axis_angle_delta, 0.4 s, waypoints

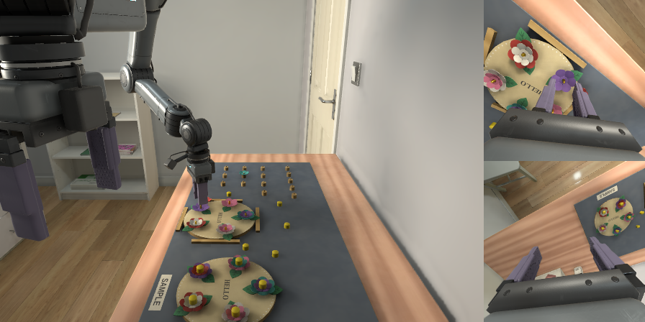R 326 -430 374, 0 0 -100, 0 100 0, 94. L 193 143 62, 0 0 -100, -66 75 0, 35. Base. Camera 580 -662 530, -28 89 -37, 96 29 -1

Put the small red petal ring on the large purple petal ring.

right position: 0.0 0.0 0.0
left position: 0.6 3.4 -0.2; rotation: 0.00 0.00 1.00 26.0; gripper: 4.4
base: 0.0 0.0 0.0
